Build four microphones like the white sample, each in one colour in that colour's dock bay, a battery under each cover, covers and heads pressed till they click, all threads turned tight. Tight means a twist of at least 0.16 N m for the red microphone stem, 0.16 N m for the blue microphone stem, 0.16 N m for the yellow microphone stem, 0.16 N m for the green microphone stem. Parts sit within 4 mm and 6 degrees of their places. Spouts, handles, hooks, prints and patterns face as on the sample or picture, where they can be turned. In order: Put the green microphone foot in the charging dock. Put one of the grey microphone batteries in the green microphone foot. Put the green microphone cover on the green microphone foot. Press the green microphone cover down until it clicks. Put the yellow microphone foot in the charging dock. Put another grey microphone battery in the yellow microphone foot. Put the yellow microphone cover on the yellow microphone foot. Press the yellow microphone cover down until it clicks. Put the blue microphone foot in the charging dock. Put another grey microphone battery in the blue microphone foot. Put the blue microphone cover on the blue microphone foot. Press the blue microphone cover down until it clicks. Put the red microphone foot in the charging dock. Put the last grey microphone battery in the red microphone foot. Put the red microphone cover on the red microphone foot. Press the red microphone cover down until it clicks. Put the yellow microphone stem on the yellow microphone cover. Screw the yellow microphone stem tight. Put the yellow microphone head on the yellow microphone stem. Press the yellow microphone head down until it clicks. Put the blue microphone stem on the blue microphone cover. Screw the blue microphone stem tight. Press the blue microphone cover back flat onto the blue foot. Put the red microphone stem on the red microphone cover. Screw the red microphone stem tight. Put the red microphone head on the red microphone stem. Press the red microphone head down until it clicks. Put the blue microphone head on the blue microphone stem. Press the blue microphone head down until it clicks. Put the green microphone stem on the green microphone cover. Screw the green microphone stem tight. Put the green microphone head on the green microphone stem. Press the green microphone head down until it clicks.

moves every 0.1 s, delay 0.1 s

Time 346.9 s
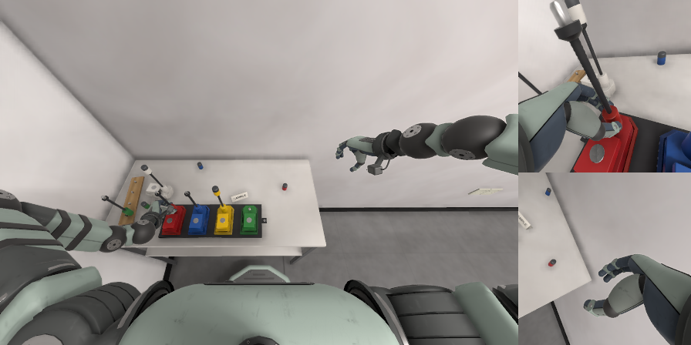C556 R566607331500600500458500591043t513511604i520567606m506567605r492534555e606525253 L409670320533587538576500435022t513479604i520444606m505443605r492466555e382569275 E500556

Lt500499500i499503499m500501500
L500500499500507500500t501488497i498510498m500505498r500500499
L500501500500518500500t502477491i498515495m500511495r500500497
L499501500500526500500t503471487i498518493m499514493e499497497
L499501500500528500500t502472488m499513494
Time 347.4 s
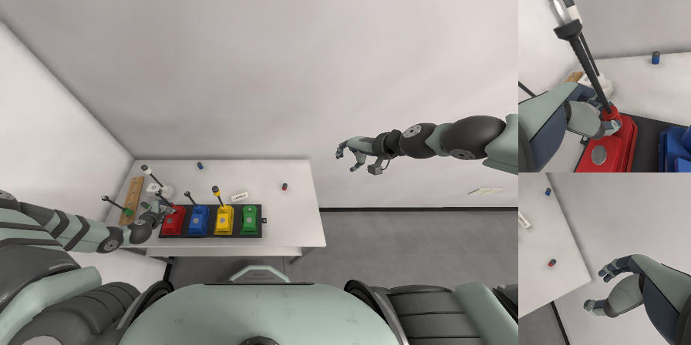C556 R566607331500600500458500591043t513511604i520567606m506567605r492534555e606525253 L409670320537587534568500427019t514476604i520445606m505445605r492466554e382568275 E500556

L499500500500529500500t501471488i497518494m499514495r500500498
L500500500500529500500i496517494m500513495r500500498
L500500500499529500500r500500498
L501500500499529500500
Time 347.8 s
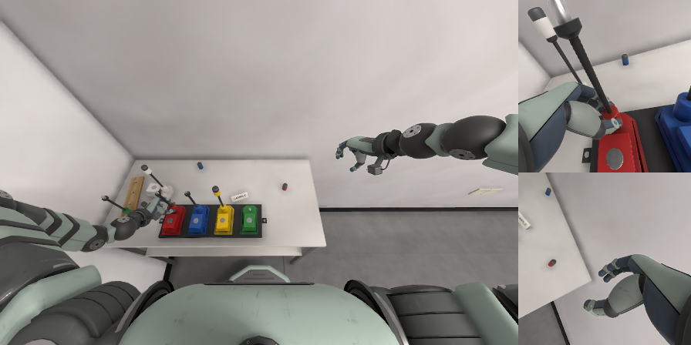C556 R566607331500600500458500591043t513511604i520567606m506567605r492534555e607525253 L409671321547586518534500406017t516476605i521447605m504447604r492466551e383566275 E500556

L501500500500529500500t497471487r500500498
L501500500500530500500
L502500499499520500500
L502500498499504500500t495470487m501511496r500499498
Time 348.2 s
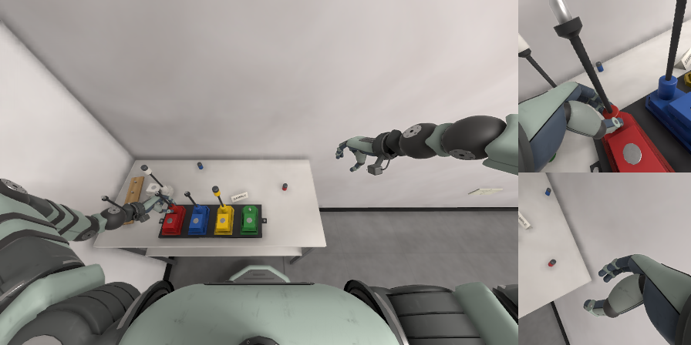C556 R566607330500600500458500591043t513511604i520567606m506567605r492534555e607525253 L409671321550586498495501400018t518477605i519446606m504447604r492466549e385568279 E500556

L501500497499495499500
Lt494470486i498516494
hold
L501500498500500500500t494471487r499499499
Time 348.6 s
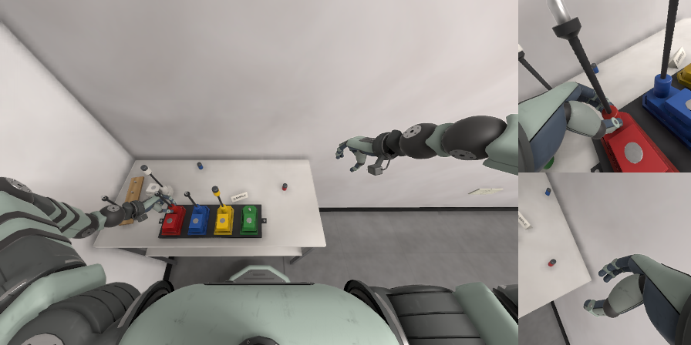C556 R566607330500600500458500591043t513511604i520567606m506567605r492534555e606525253 L409671321551586497493500400017t517476605i520447606m505446604r492465547e385568279 E500556

hold
Lt496472488i498515495
Lt496486496i499508498m500506498
Lt501500500i499500500m500501500r501501501
Lt500501500i500499500m500499500
Lt500501500
Li500500499m500499500
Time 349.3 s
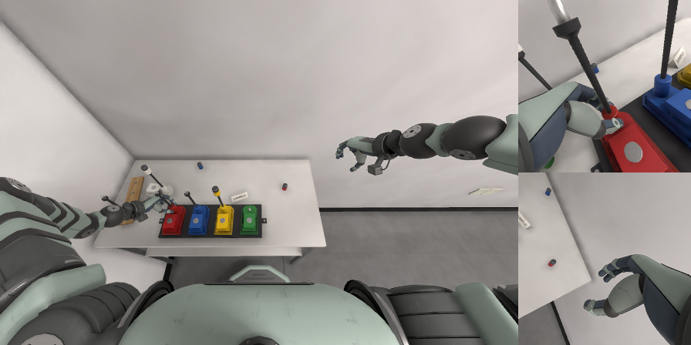C556 R566607330500600500458500591043t513511604i520567606m506567605r492534555e607525253 L409671321551586497493501400020t518478605i520445606m505445605r492465547e385568279 E500556

Lt499502500i499499500m500499500
Lt499505499i499495499m500495500
Lt498507499i499492499m500491500r500501504
Lt497505500m500490500
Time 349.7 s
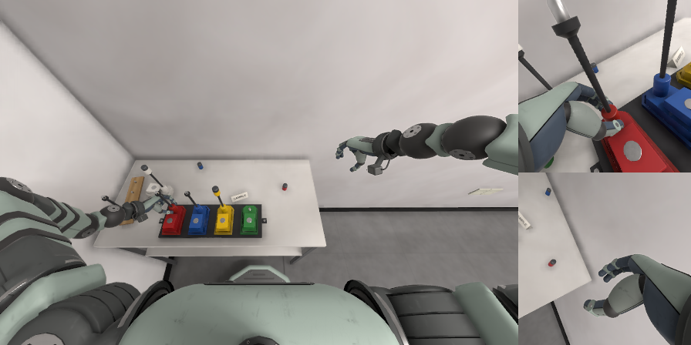C556 R566607330500600500458500591043t513511604i520567606m506567605r492534555e607525253 L409671320551586496493500400027t517480604i520441605m505441605r492465548e385568279 E500556

Li500497500m500496500r500501505
L500499499500494500500t497500500m500501500r500500505
L500498498500485500500
L501498497500474500500i500501500
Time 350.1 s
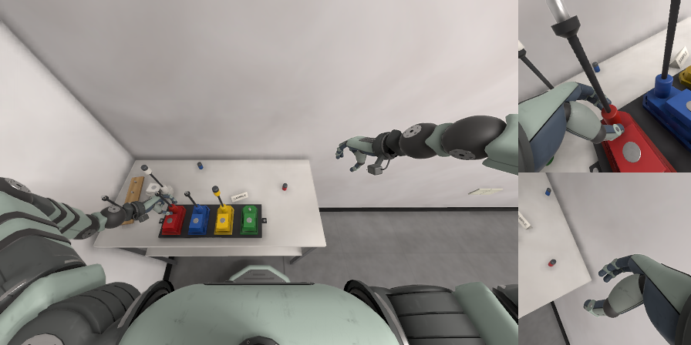C556 R566607330500600500458500591043t513511604i520567606m506567605r492534555e607525253 L409671320551586499499500400035t513484604i519437605m505436605r492466554e385568279 E500556

L501499496500465500500
L502499495500459500500
L502498496500458501500
L502498496500463501500
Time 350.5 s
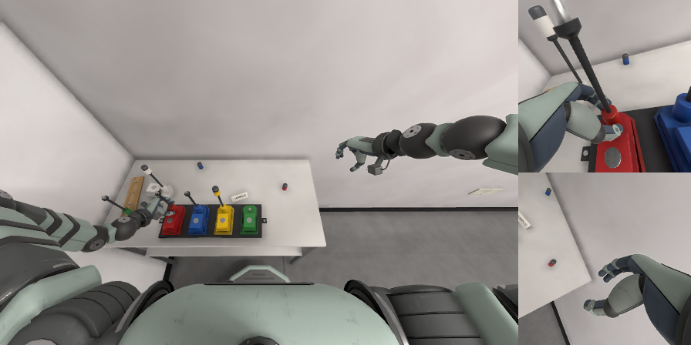C556 R566607331500600500458500591043t513511604i520567606m506567605r492534555e606525253 L409670320545586523547499412034t513483604i519437605m505437605r492466555e382566275 E500556

L501499497500470501500
L501499498500481500500
L500499499501491500500
L500499499
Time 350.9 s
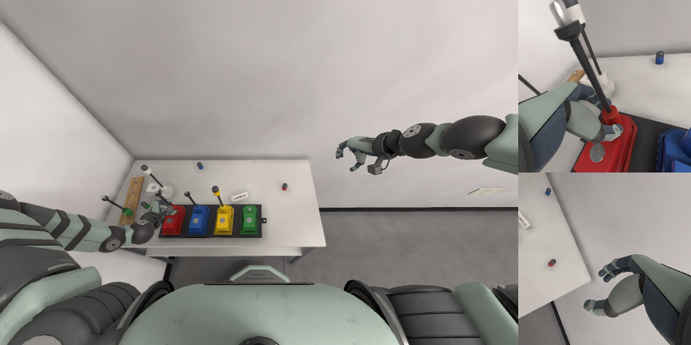C556 R566607331500600500458500591043t513511604i520567606m506567605r492534555e606525253 L409670320533587537576499435034t513483604i519437605m505437605r492466555e382569274 E500556

hold
Lt500501500i500499500
L500500499499501501500t500498500i500503500m500503500
L499501500t500496500i500504500m500504500
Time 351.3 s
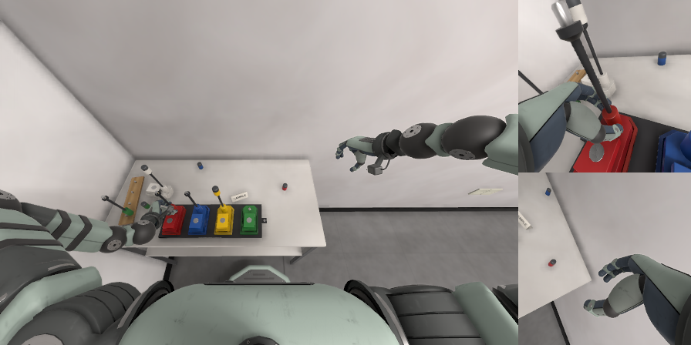C556 R566607331500600500458500591043t513511604i520567606m506567605r492534555e606525253 L409670320533586538576500436034t513484604i519437605m505437605r492466555e382569275 E500556

L499501500
Lt500496500i500504500m500504500
Li500504500m500504500
Lt500497500i500504500
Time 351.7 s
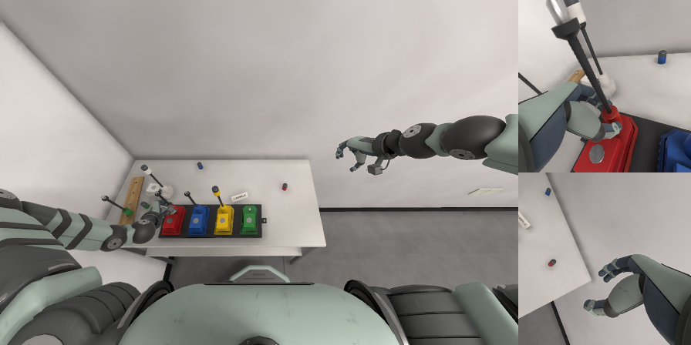C556 R566607331500600500458500591043t513511604i520567606m506567605r492534555e606525253 L409670320532587537576500435025t513480604i519442605m505442605r492466555e382569275 E500556

Lt500497500i500504500m500504500
Lt500497500i500499500m500504500
Lt500502500m500502500
Lt501489497i500506498m500504498r500500499
L500500499500507500500t502478493i499512497m500508496r500500497
L499501500500517500500t501482495i499509498m500506497
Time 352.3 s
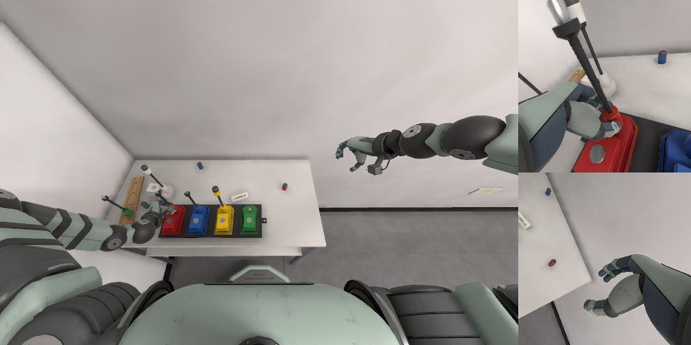C556 R566607331500600500458500591043t513511604i520567606m506567605r492534555e606525253 L409671320533587537576500434020t513477604i520445605m505445605r492466555e382569275 E500556

L499501501500524500500t501482494i499509497m500508497
L499500501500527500500t501479493i498511497m500509497r500500498e500495499
L499500501500527500500t499476490i498512496m500510496r500500498
L500500501500527500500t498473489i498513496m500510496r500500498
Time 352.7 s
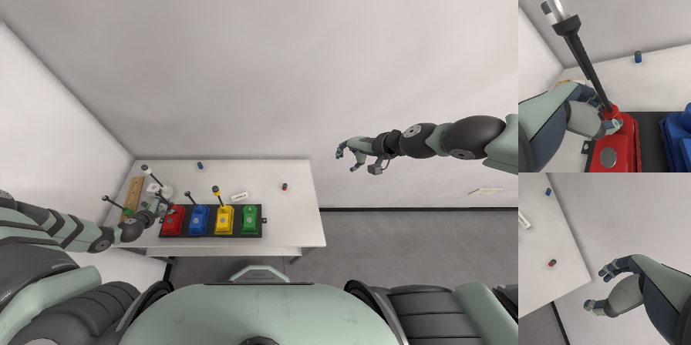C556 R566607331500600500458500591043t513511604i520567606m506567605r492534555e607525253 L409671320543587525550500413018t517477604i520445605m505447604r492466552e383567275 E500556

L501500501500527500500t497472488i499514496m500511496r500500498
L500500501500527500500t496472488r500500498
L500499499500518500500t494472488i499513496r500500498
L500499498499503500500
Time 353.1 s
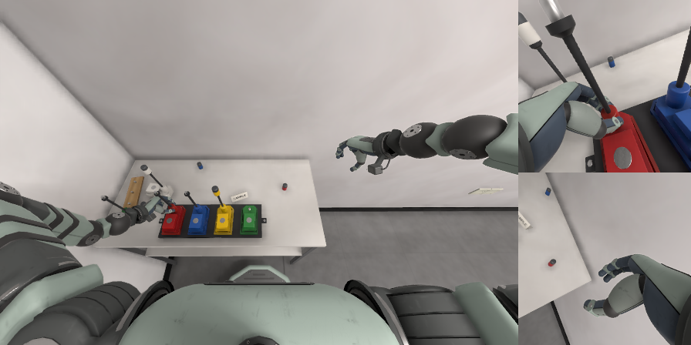C556 R566607330500600500458500591043t513511604i520567606m506567605r492534555e606525253 L409671321549587508516500401016t519476604i520447605m505447604r492466549e384566277 E500556

L500500497499495499500t492473488r500499499
hold
L500500498
Lt492473488i498512496m500512495r499499499
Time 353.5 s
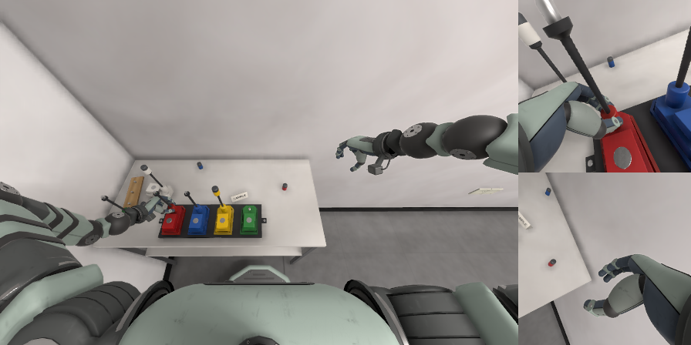C556 R566607330500600500458500591043t513511604i520567606m506567605r492534555e606525253 L409671321549587509519500402016t519475604i520447605m505446604r492465548e384566277 E500556

Ri500499500 Lt494474489i498511496
R496506501t500501500 L500499498500495500500t495487496i499505498m500506498
R489517505t500508499i500496499m500497499r500500499 L500498497500486500500t501500500i501500500m501500500r501501501
R481530510500501500500t500502500i500498500m500498500r499500500 L498497496500486500500t500501500m500499500
R475541514500502500500t500504500i500497500m500498500 L496495497500492500500t501501500i500499500
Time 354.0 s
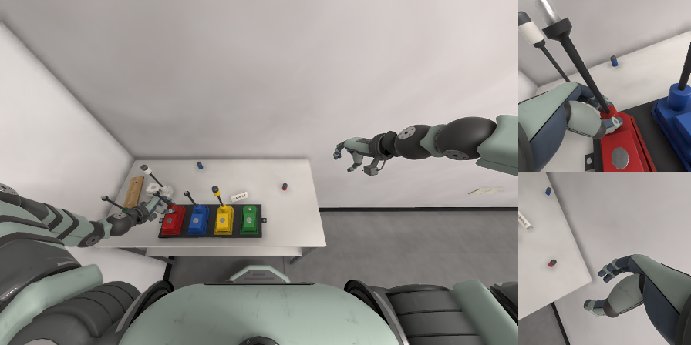C556 R564610332500600500458500591041t513512604i520566605m506566605r492534555e605526256 L409671321548587513527500404018t518476604i520446605m505445604r491464547e383566276 E500556

R472548516t501512498i499493499m500493499r500501498 L494492497t500501500
R470550517500502500500t500499500i499500500m500499500r501500500 L491489496t500501500i499499500m500499500
R469550517i500502500 L487485494t499505499i499496499m500495500
R469550516501501500500t499493501m500503501r500500501 L482481492t497509500i500492500m500491501r500501504
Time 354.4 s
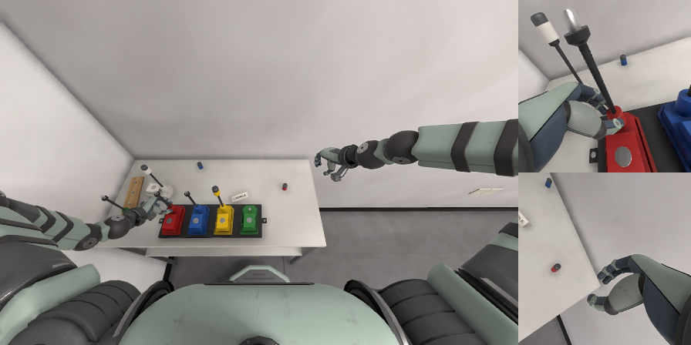C556 R553629338500600499460501592027t513521603i519560605m506561604r492534554e598531277 L406668319546587516534500406022t519478605i520443606m505444604r492465548e383563274 E500556

R470550516501502500500 L477477490t496509500i500491500m500490501r499501505
R471550516 L474474489t496506500m501494500
R472551516 L481471492500502501500t497503500m501497500r499500504
R474551515501502500500e471547529 L492469496499505503500t498501500
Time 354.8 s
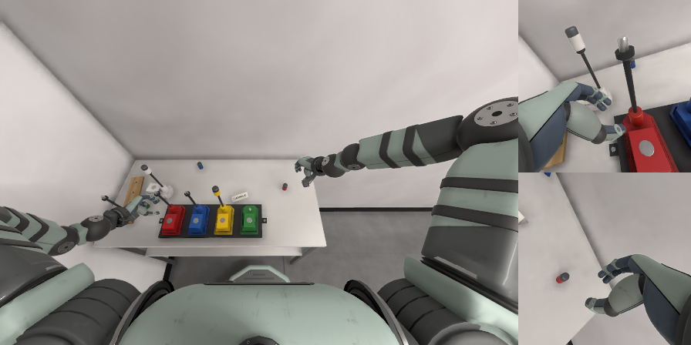C556 R540650345500600499462501593037t513514604i520564605m506564605r492534555e585545296 L397659316547587517534500406040t515487604i520435605m505434605r492466553e383554270 E500556

R479546513 L504461500498509505500r500500502
R486538508 L512450502498513507500t499500500
R493524504 L521444502498515508500
R498510500 L528445501499515509500
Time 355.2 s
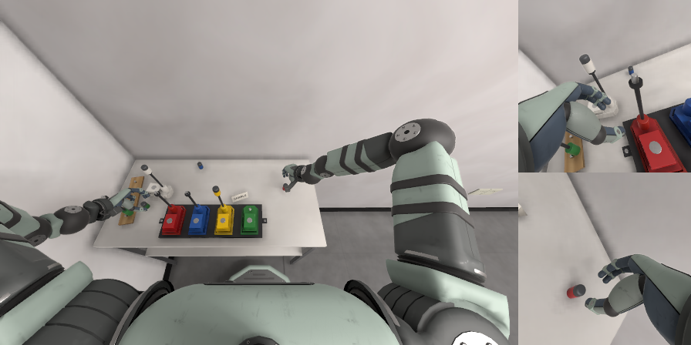C556 R531669351500600499464500593037t513514604i520564605m506564605r492534555e575562305 L397644315543590510523500403042t513488604i520434605m506434605r491466555e392538272 E500556

L537450503499515509500
L544457504499515509500
L550465506500515509500
L555472507500516509500
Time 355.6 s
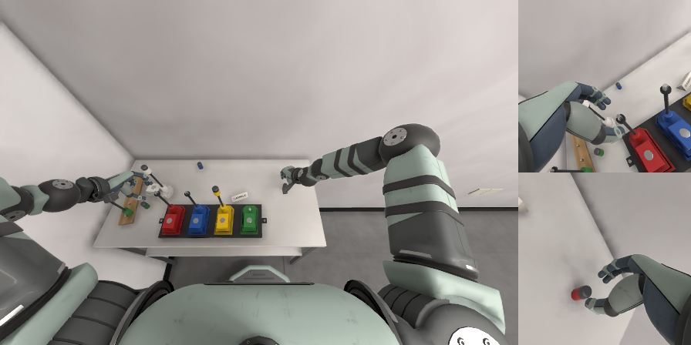C556 R529672351500600500464500593037t513514604i520564605m506564605r492534555e573564307 L410624317531595500502500400042t513488604i520434605m506434605r491466555e412518273 E500556

L558477506501516509500
L559479506501515508500
L559480505502515508500
L559480505503515508500
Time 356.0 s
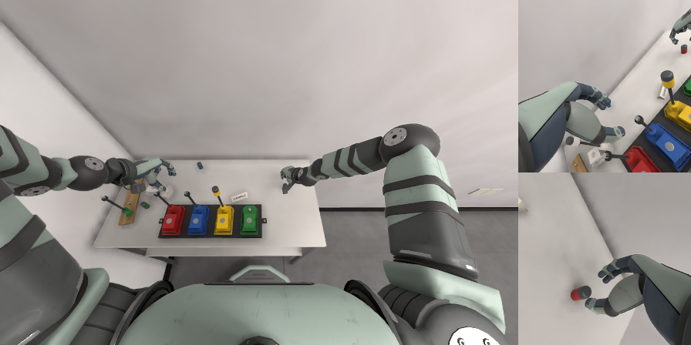C556 R529672351500600500464500593037t513514604i520564605m506564605r492534555e573564306 L432614319518598496480499402042t513488604i520434605m506434605r491466555e435508271 E500556

L559481505503515508500
L558484505503515508500
L551491504503513507500e536500485
L540499503503511505500e517500492
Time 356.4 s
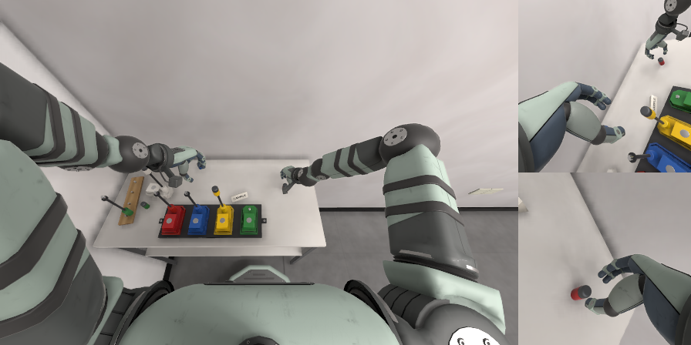C556 R529672351499600500464500593037t513514604i520564605m506564605r492534555e572564307 L455607321505600497459499409042t513488604i520434605m506434605r491466555e459506265 E500556

L523503502502507503500e505501499
L508502500
hold
hold
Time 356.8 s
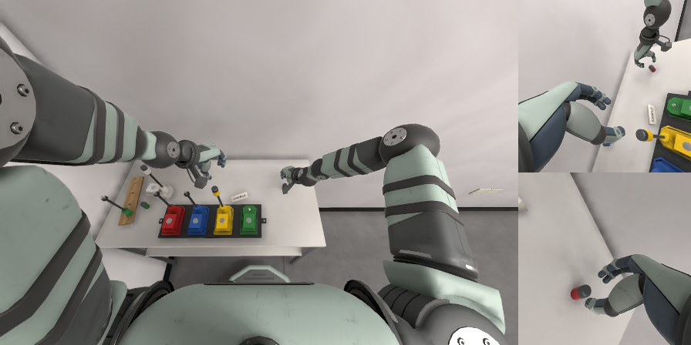C556 R529672351499600500464500593037t513514604i520564605m506564605r492534555e572564306 L466607322498600499450499414042t513488604i520434605m506434605r491466555e464506262 E500556

L500500499
hold
hold
R501500500
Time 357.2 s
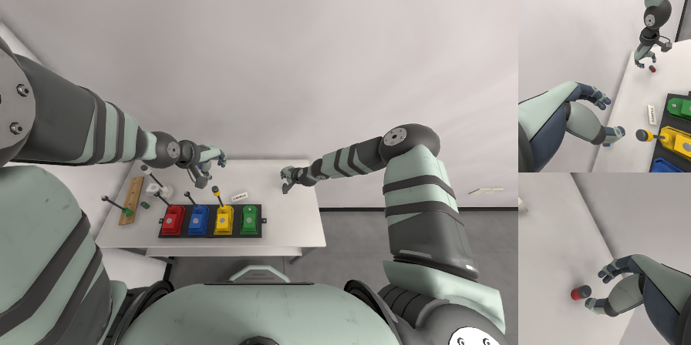C556 R529672351499600500464500593037t513514604i520564605m506564605r492534555e572564307 L466607322499600499450499414042t513488604i520434605m506434605r491466555e465506262 E500556

hold
L499499498
hold
hold
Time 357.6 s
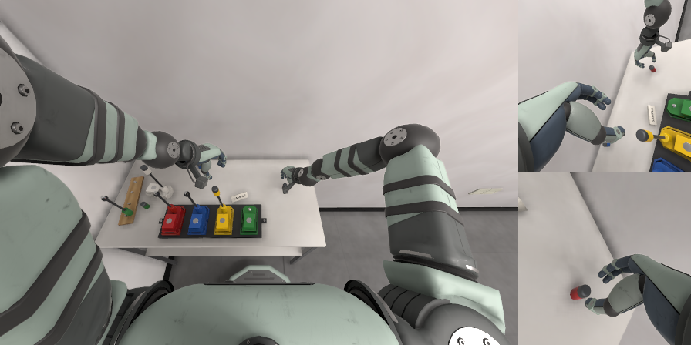C556 R529672351499600500464500593037t513514604i520564605m506564605r492534555e572564306 L466607322499600499450499414042t513488604i520434605m506434605r491466555e465506262 E500556

R499508498500501500500
R498518498
R498524498
R499522499
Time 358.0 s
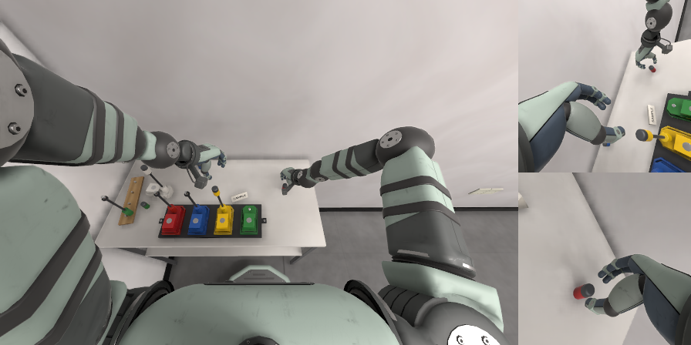C556 R529676351499600500465500594038t513514604i520564605m506564605r492534555e571567307 L466607322499600499450499414042t513488604i520434605m506434605r491466555e464506262 E500556

R500513499500500500500
R500504499
hold
hold
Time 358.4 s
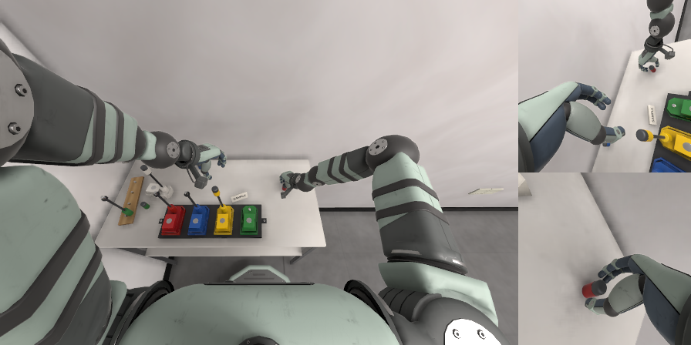C556 R529682351499600499465500594038t513514604i520564605m506564605r492534555e570573307 L466607322499600499450499414042t513488604i520434605m506434605r491466555e464506261 E500556

Rt500502500i500499500m500498500
Rt500506500i500495500m500495500
hold
Ri500495500m500495500
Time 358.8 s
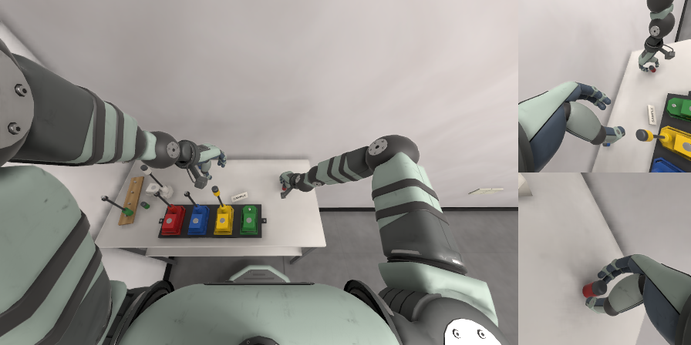C556 R529682351499600499465500594032t513517604i520562605m506561605r492534555e570573308 L466607322499600499450499414042t513488604i520434605m506434605r491466555e465506262 E500556

Rt500504500i500495500m500495500
Rt500504500i500495500m500495500
Ri500495500m500495500
Rt500504500i500495500m500495500
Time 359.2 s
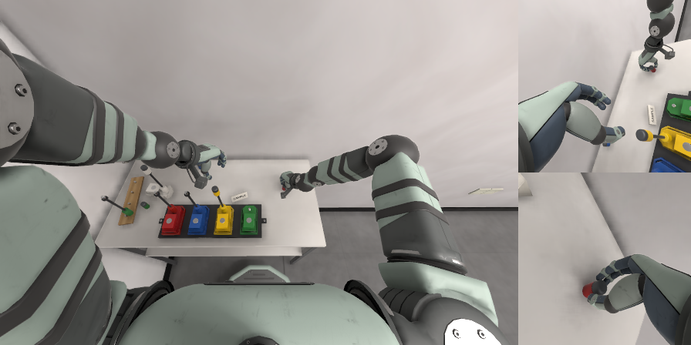C556 R529682351499600499465500594021t513522604i520556605m506555605r492534555e570573308 L466607322499600499450499414042t513488604i520434605m506434605r491466555e464506262 E500556

Rt500499500i500495500m500497500
Rt500501500i500499500m500499500
Rt500507498i500498499m500497498
Rt501513497i499497499m499496498r500500497
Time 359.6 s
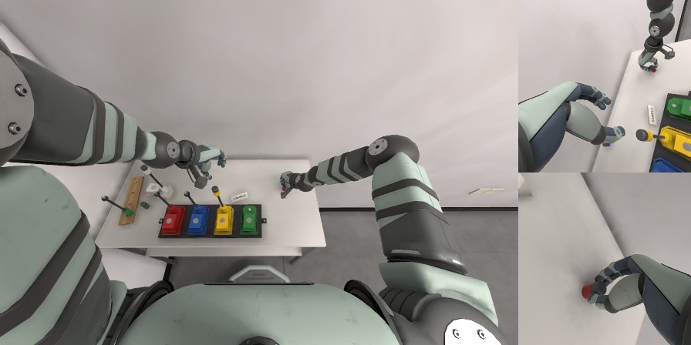C556 R529682351499600499465500594020t513521605i520553606m506553606r492534555e570573308 L466607322499600499450499414042t513488604i520434605m506434605r491466555e465506262 E500556

R500498499t501515496i499495498m499494497
R500490498500501500500t501513497
R500479498500502500500i499493498m500493498r500500498
R500465497500505500500r500500498
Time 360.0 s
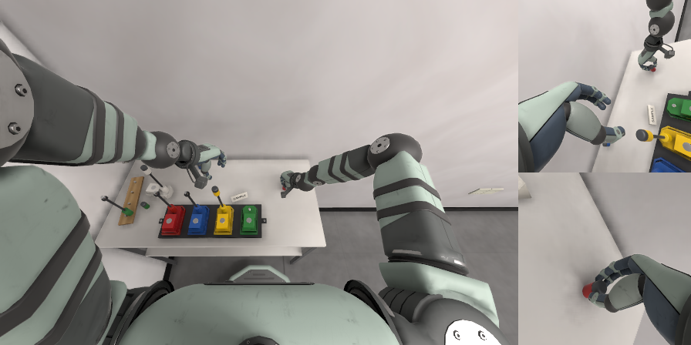C556 R529679351499600499465500594016t513524604i520553605m505553605r492534552e570571307 L466607322499600499450499414042t513488604i520434605m506434605r491466555e464506261 E500556

R501454495500509500500r500500498
R501445492500511500500e508459491
R501442491500512500500t501513496i499494498r500500498e507458488
R502441491500512499500
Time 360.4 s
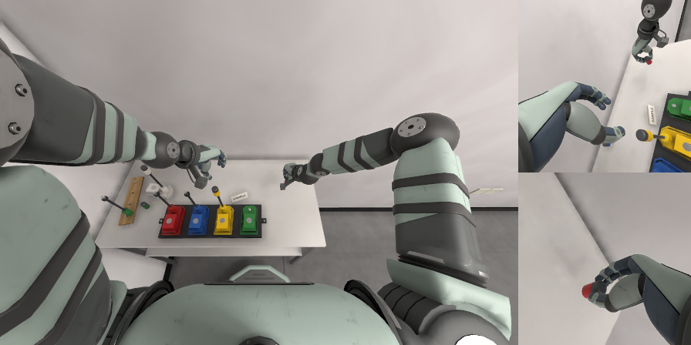C556 R530660349499600499477500597016t513524604i520553605m505552606r492534550e573557305 L466607322499600499450499414042t513488604i520434605m506434605r491466555e465506262 E500556

R502442491499512499500
R502442492499511500500r500501498
R501444491500511500500
R501454492500510500500
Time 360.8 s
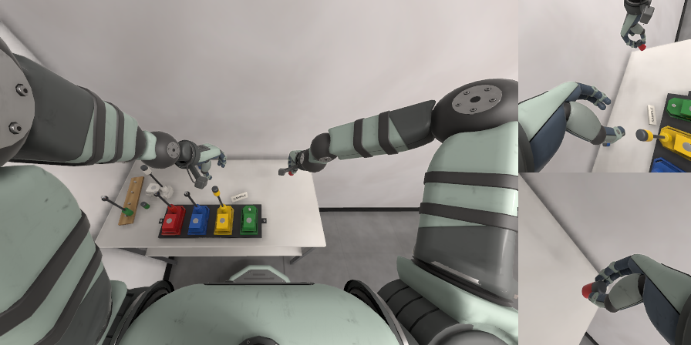C556 R531636346499600499494501600016t513524604i520553605m505553606r492535548e574539298 L466607322499600499450499414042t513488604i520434605m506434605r491466555e465506262 E500556

R501466493500508499500
R501481495r500501499
hold
hold
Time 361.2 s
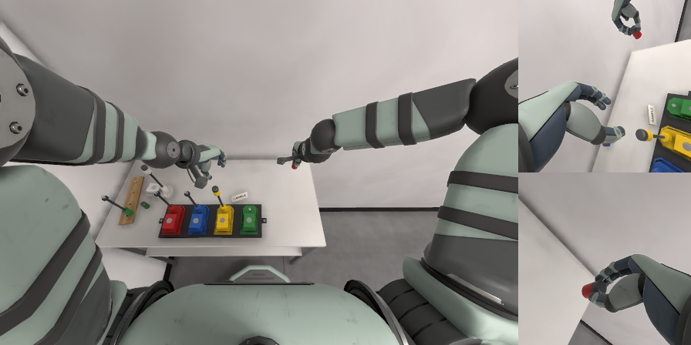C556 R532624344500600499503501600016t513524604i520553605m505553606r492536547e572528292 L466607322499600499450499414042t513488604i520434605m506434605r491466555e465506262 E500556

hold
hold
hold
R498499498
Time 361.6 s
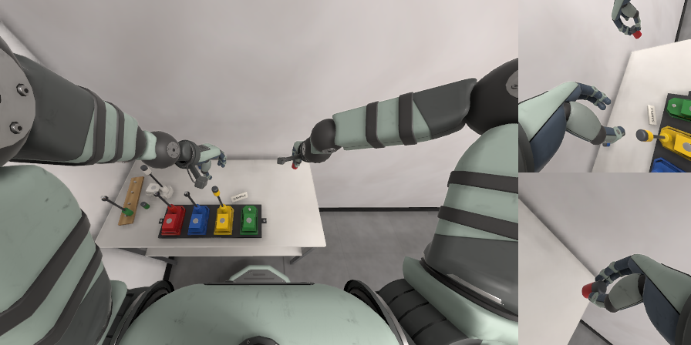C556 R532625344500600499503501600016t513524604i520553605m505553606r492536546e572528291 L466607322499600499450499414042t513488604i520434605m506434605r491466555e464506262 E500556

hold
hold
hold
B500500502
B501503510
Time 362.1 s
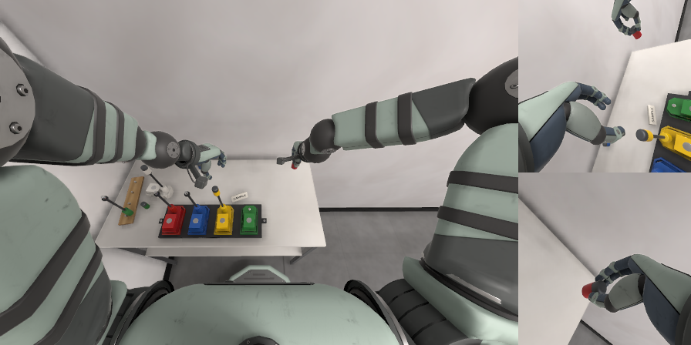C556 R531625344501600499503501600016t513524604i520553605m505553606r492536546e572528292 L466607322499600499450499414042t513488604i520434605m506434605r491466555e465506262 E500556

B501506522
R498499499500501500500 B502510535
B502513546
B502517555
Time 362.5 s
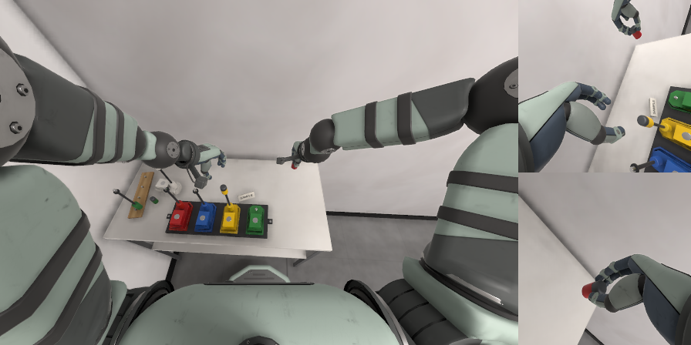C556 R531625344500600499504501600016t513524604i520553605m505553606r492536546e572528290 L466607322498600499450499414042t513488604i520434605m506434605r491466555e465506262 E500556

B502519563
B503521571
B503522577
B503523580
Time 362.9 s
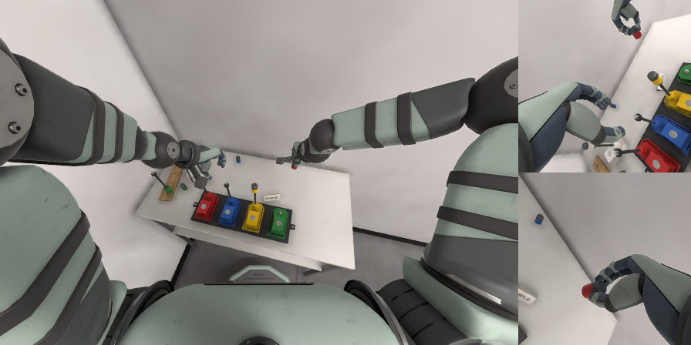C556 R531625344500600499504501600016t513524604i520553605m505553606r492536546e575528289 L466607322499600499450499414042t513488604i520434605m506434605r491466555e467506262 E500556

B503524581
Rt500512497m500493497 B503524582
B502523580
B502522577
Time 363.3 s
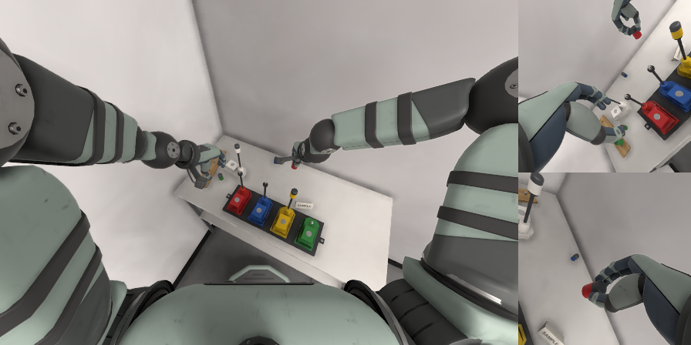C557 R531625343500600499504501600016t513524604i520553605m505552606r492536546e575528289 L466607322499600499450499414042t513488604i520434605m506434605r491466555e467506262 E500556

B502521571
B503519564
B502516555
B502513545
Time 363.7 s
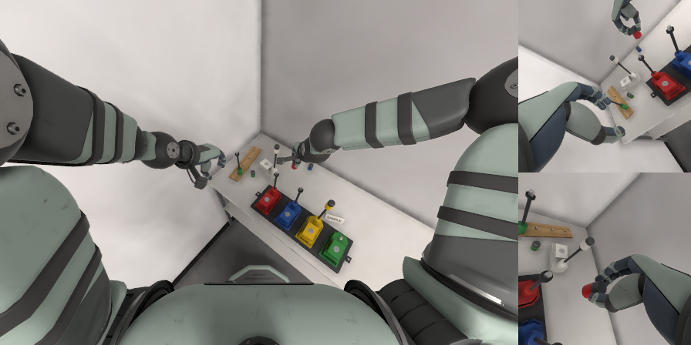C556 R532624344501600499504501600016t512523604i520552605m505552605r492536546e575528290 L467607322499600499450499414042t513488604i520434605m506434605r491466555e467506262 E500556

B502510534
B501506523
B500503511
hold
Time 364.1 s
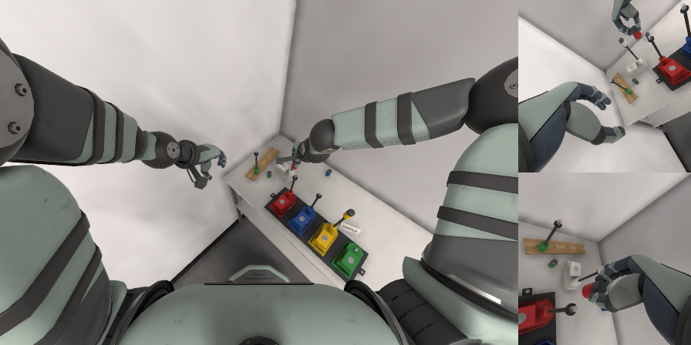C556 R532625343501600499504501600016t512523604i520552605m505552605r492536546e573528291 L467607322499600499450499414042t513488604i520434605m506434605r491466555e466506262 E500556

hold
hold
hold
hold
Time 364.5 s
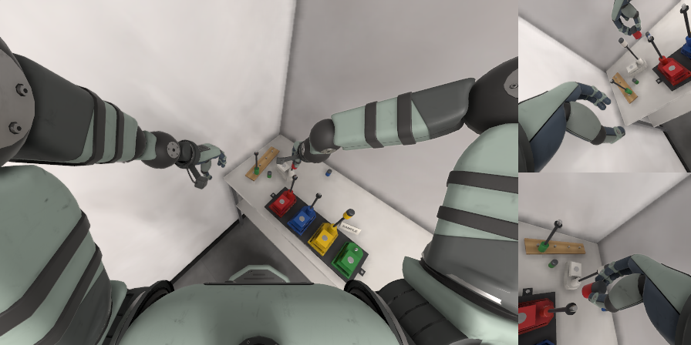C556 R531625344500600499504501600016t512523604i520552605m505552605r492536546e571528292 L466607322499600499450499414042t513488604i520434605m506434605r491466555e464506262 E500556

hold
hold
hold
hold
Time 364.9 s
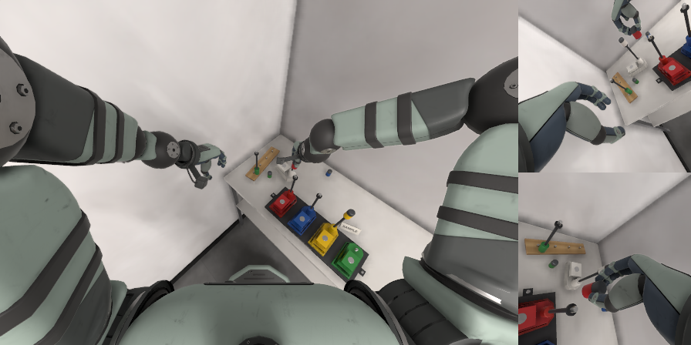C556 R531625344500600499504501600016t512523604i520552605m505552605r492536546e572528292 L466607322499600499450499414042t513488604i520434605m506434605r491466555e465506262 E500556

R502498494500506500500
R503497489500512500500
R504498483500518500500
R504500480500522500500
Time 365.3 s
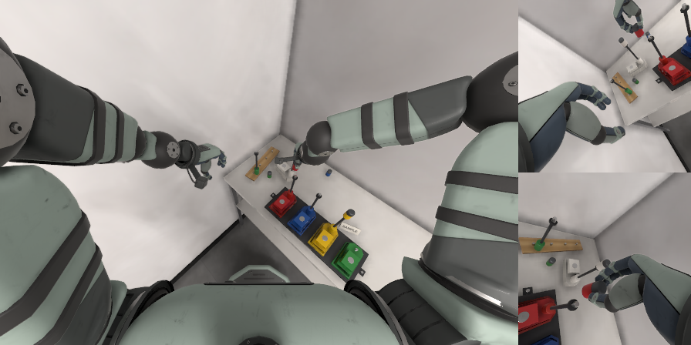C556 R532624341500600499515501599016t512523604i520552605m505552605r492536546e569527291 L466607322499600499450499414042t513488604i520434605m506434605r491466555e464506262 E500556

R503505484500521500500
R502508491501516500500
R501507497500509500500
hold
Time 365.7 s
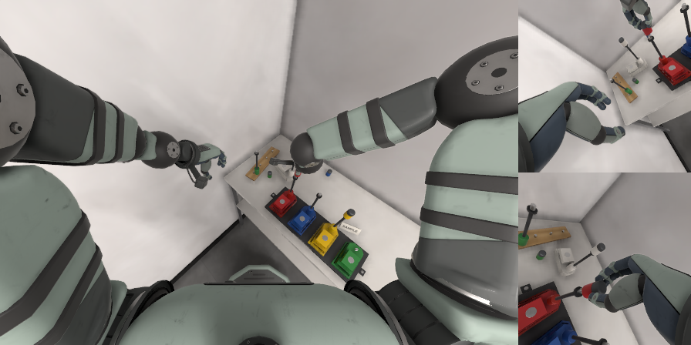C556 R534626336500600499540501592016t512523604i520552605m505552605r492536546e561526293 L466607322499600499450499414042t513488604i520434605m506434605r491466555e465506262 E500556

R501500499500501499500
hold
hold
R497500499
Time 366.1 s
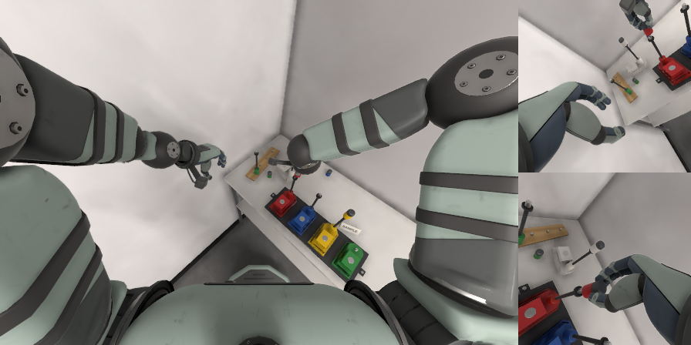C556 R534627336501600499542501591016t512523604i520552605m505552605r492536546e559527293 L466607322499600499450499414042t513488604i520434605m506434605r491466555e464506262 E500556

R496500500500499499500
R497502500
R499502500
R500503499t501513496i499495499
